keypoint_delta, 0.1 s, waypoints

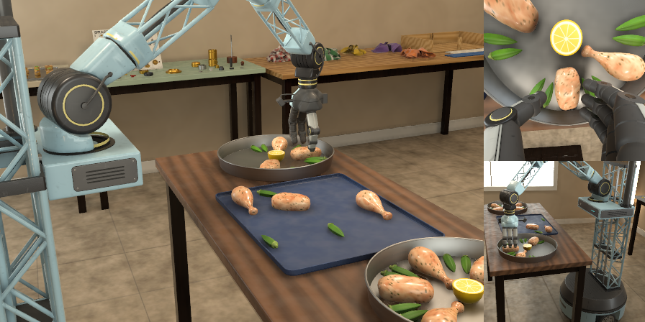R 196 540 1833, 0 100 1, -20 -1 98, 64, tips 0 -45 176, 30 42 178, 0 42 178, -30 42 178. Base. Camera 604, -1 31 95, 100 3 0

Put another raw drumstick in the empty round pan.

R492484486494500494506501505t500499500i500501500m500501500r500502500 B500500500
